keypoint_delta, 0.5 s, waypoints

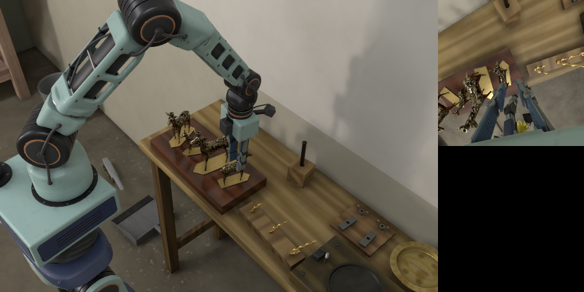R 49 919 918, -2 100 6, 50 6 -86, 30. Base. Camera 1081, 0 69 73, 100 0 0

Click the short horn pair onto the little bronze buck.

R593580364439458560444495575 B500500500
